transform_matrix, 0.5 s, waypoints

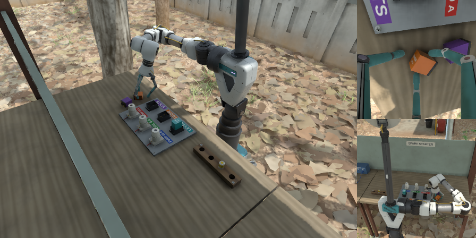R 421 -361 25, 21 -15 -97, 79 -56 26, 60, tips 0 -36 199, 32 18 199, -32 18 199. Base. Camera 897 639 775, -45 -60 -65, -80 60 1
matrix: 0.582 0.786 0.208 0.421 0.813 -0.563 -0.150 -0.361 -0.001 0.256 -0.967 0.025; gripper: 0.060; thumb: 0.000 -0.036 0.199; index: 0.032 0.018 0.199; middle: -0.032 0.018 0.199
base: 0.000 0.000 0.000

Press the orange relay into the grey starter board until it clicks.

matrix: 0.582 0.787 0.207 0.421 0.813 -0.562 -0.149 -0.361 -0.001 0.255 -0.967 0.023; gripper: 0.043; thumb: 0.000 -0.025 0.199; index: 0.022 0.013 0.199; middle: -0.023 0.013 0.199
